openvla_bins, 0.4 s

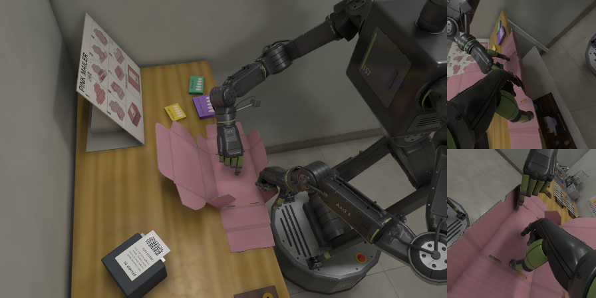R 33 44 1141, -3 65 76, 25 74 -62, 44, tips 16 7 124, 15 87 126, 6 43 75, -10 40 66, -22 39 60. L 133 137 1038, -30 73 61, 40 68 -61, 46, tips 15 -5 125, 14 -89 125, 6 -44 74, -10 -40 66, -21 -39 60. Base. Camera 1680, 4 -64 -77

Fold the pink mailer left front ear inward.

128 128 128 128 128 128 112 127 129 128 128 128 127 128 128 128 128 128 128 128 128 128 128 127 128 128 128 128 123 128 128 128 129 128 128 128 128 128 128 128 128 128 128 128 128 128 128
